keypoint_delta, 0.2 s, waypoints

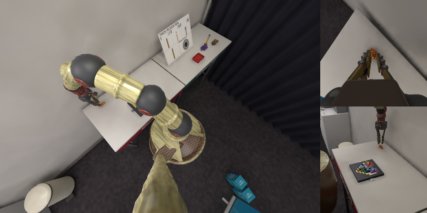R -533 839 363, 0 100 0, -2 0 100, 17. Camera 891, 1 93 37, 100 -1 0

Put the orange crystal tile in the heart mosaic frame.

R509510499500500493499500507
